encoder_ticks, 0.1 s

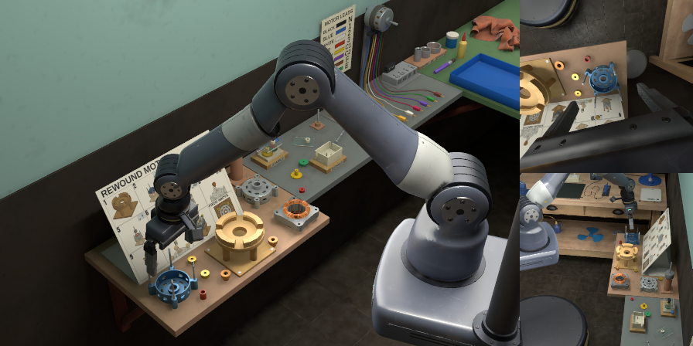R joints -14 56 73 -5 44 33, 605 117 132, 14 -4 -99, 27 96 0, 110. Torso joints 496. Base. Camera 54 1064 1189, 27 -74 -62, -94 -34 -1
1894,2688,2876,1986,2547,2425,110,496,0,0,2048

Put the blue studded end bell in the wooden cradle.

1895,2690,2876,1986,2541,2424,110,495,0,0,2048
